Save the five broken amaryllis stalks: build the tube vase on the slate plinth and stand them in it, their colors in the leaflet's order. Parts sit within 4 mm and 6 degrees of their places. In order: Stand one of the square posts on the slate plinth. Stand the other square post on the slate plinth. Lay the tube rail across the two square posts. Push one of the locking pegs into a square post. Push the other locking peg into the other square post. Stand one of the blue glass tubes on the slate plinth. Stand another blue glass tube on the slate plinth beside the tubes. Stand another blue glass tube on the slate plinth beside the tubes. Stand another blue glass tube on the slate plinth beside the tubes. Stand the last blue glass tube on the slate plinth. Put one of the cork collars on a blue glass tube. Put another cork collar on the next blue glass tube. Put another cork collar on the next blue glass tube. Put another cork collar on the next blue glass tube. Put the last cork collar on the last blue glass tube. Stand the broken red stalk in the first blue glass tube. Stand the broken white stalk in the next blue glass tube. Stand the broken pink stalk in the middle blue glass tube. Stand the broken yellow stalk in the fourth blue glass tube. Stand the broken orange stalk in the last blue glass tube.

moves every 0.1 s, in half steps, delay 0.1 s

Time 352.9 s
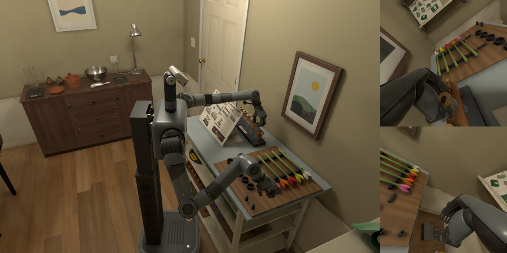C534 R593741460500600500600500498025t517526623i525567625m506568625r487540567e498745444 L624755638497600503444496583037t516484624i526431624m506430624r486457556e527711648

Lt501500500m500494500r500500506
Lr500501506
Li500499500r500501505
Lt500499500r500501504
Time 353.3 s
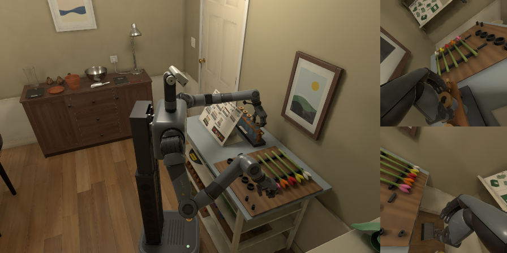C534 R593741460500600500600500498025t517526623i525567625m506568625r487540567e498745444 L624755638497600503444496583046t517485623i526423624m506423624r487459564e527711648

L500492500
L500478500
L498470499
L498470499
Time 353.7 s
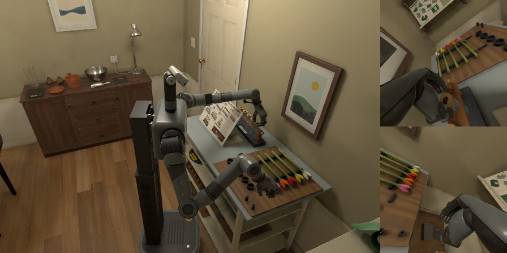C534 R593741460500600500600500498025t517526623i525567625m506568625r487540567e498745444 L624752638497600503444496583045t517484623i526423624m506423624r487459566e527710648

L499478497
hold
hold
hold
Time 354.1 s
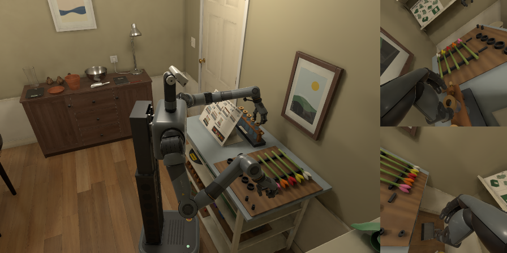C534 R593741460500600500600500498025t517526623i525567625m506568625r487540567e498745444 L623748637497600503444496583045t517484623i526423624m506423624r487459567e527709649

Re495490485
Re486472461
Re482458444
R499500497e483452443 L500500500
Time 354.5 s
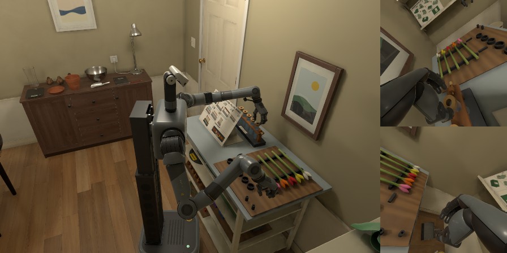C534 R593740460500600500600500498025t517526623i525567625m506568625r487540567e496742440 L623748638497600503444496583045t517484623i526423624m506423624r487459567e527708649

Re484448445
R500500500e485444448
Re485440452
Re490450464
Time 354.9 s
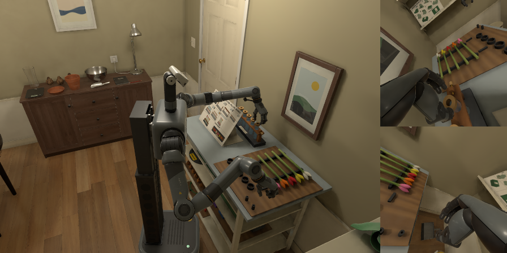C534 R593741460500600500600500498025t517526623i525567625m506568625r487540567e493731428 L624749638497600503444496583045t517484623i526423624m506423624r487459567e527709649

hold
hold
R500500500
hold
hold
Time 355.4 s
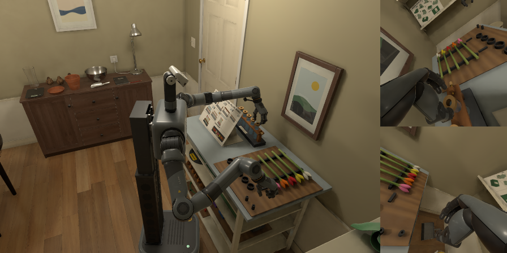C534 R593741460500600500600500498025t517526623i525567625m506568625r487540567e492724423 L624749638497600503444496583045t517484623i526423624m506423624r487459567e527709649

R511506517501498498500t500499501i500501500m500501500 L498476499
R524512539503496497500 L498448499
R538518560506492496500 L500420500
R547524577506488494500i500501500 L499404502
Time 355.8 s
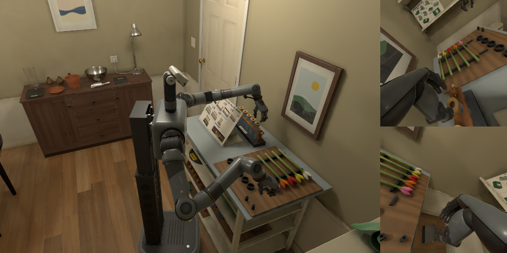C534 R596742466501600502600499500027t517525624i525568625m506568625r487540567e494726425 L623741637497600503444496583045t517484623i526423624m506423624r487459567e527707649

R550526584506488494500 L500394500
R551526587507488492500 L496394494496500499500
R553526587507488492500 L487404483484502496500
R553528587509488493500 L477420475475502493500
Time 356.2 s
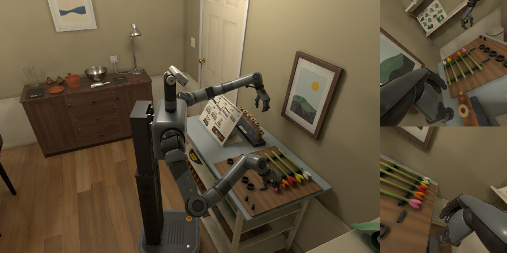C534 R608748484505600507599494510027t517525624i525569625m506569625r487540567e506730432 L623719636498600501444498583045t517484623i526423624m506423624r487459567e530699650

R553528589509488493500 L472454473469502491500
R553528589507486492500 L466484475466502488500e454530528
R553526587508486490500 L458500487464498487500
R553526587510488491500 L450504503464494487500
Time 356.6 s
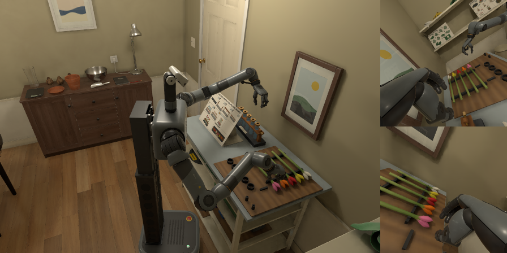C534 R619754503508599513598489519027t517525624i525569625m506569625r487540567e517734443 L617710630506597478446522582045t517484623i526423624m506423624r487459567e524701654

R551526587509488493500 L441504523465488485500
R551526587507488492500 L434504540469482487500
R551526587507488492500 L425504556472478488500
R553528587509488493500 L417504564476476489500
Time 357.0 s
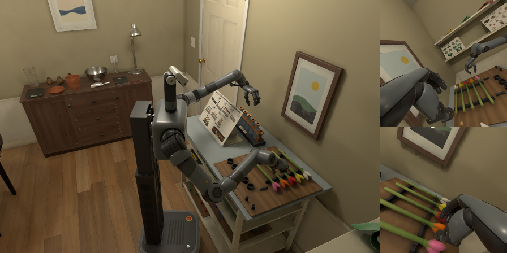C534 R631760522512597520595483527027t517525624i525569625m506569625r487540567e527735456 L604710635520588458442545567045t517484623i526423624m506423624r487459567e505711661

R554528586510488491500 L413502569481474489500
R553530583510488491500 L411504568486474491500
R546536572507490492500 L411504568490474492500
R536544558506492494500 L411502568493474495500
